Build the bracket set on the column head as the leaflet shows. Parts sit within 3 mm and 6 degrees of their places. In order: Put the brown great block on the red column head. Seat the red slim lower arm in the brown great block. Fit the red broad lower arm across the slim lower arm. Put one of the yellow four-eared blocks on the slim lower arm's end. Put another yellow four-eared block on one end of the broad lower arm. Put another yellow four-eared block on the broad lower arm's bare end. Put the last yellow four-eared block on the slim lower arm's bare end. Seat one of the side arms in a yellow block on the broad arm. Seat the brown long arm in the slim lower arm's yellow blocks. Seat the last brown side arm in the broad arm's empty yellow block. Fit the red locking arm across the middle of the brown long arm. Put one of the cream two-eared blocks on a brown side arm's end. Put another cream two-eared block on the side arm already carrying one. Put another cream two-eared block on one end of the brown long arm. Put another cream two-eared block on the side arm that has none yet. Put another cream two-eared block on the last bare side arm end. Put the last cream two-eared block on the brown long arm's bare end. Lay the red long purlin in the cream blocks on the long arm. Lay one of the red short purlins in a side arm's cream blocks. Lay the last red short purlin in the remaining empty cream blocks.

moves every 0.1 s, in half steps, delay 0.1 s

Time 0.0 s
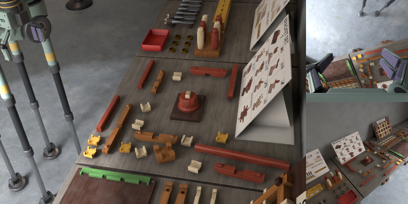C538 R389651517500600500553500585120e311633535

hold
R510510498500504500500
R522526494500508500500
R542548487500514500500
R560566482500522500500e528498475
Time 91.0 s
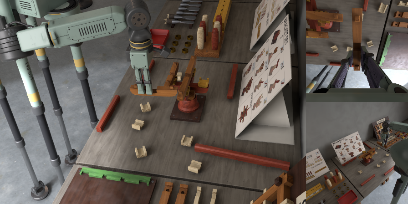C538 R483681501500600500487500401019e395632494

R542498524501462498500
R542500524500462500500
R543500527500462500500
R543500527500462500500
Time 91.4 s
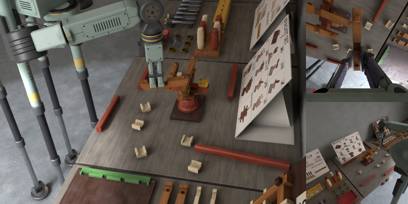C538 R491680505500600500511500401019e403634493

R542502524501464498500
R541502526501462498500
R541504526498462499500
R541506526498462499500
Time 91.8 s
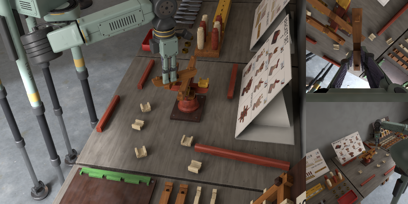C538 R500680511500600500538501408019e413636492

R543510527500460500500
R542514524501462498500e543500507
R542516524501464498500
R539514525501464498500
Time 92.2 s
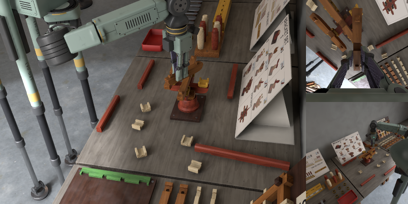C538 R510683517500600500565500424019e425637493

R541518526500462500500
R541518526500462500500
R543518527501460498500
R541518526499462497500
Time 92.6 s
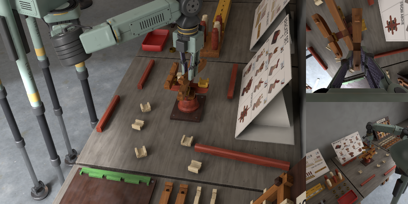C538 R519686523499600500584501446019e436640495

R540518523498464499500
R534524523500468500500
R527528518501476498500
R516530509501486498500
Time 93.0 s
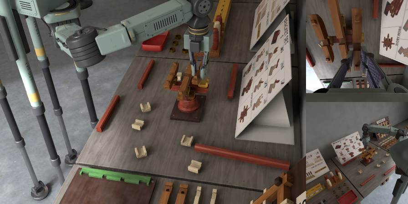C538 R526691528500600500595500468019e444644497

R507528503500494500500
R502518501500498500500
hold
hold
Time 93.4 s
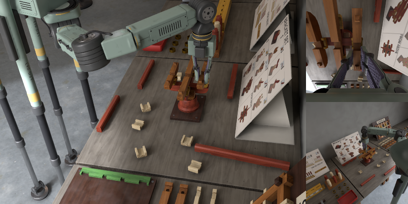C538 R528696529500600500596500473019e444646497

hold
R500500500
R500502500
R501504498500498500500
R501508498
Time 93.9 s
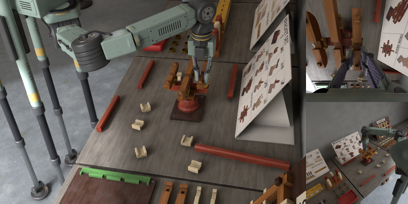C538 R528696529500600500596500473019e444646497

R501510498
R500512500
R500512500
R500512500
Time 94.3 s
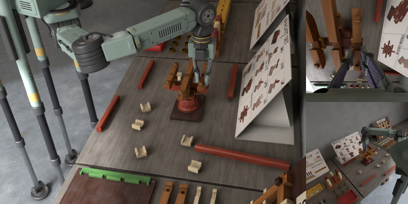C538 R528698529500600500596500473019e444647496

hold
hold
hold
R500502500500500500511
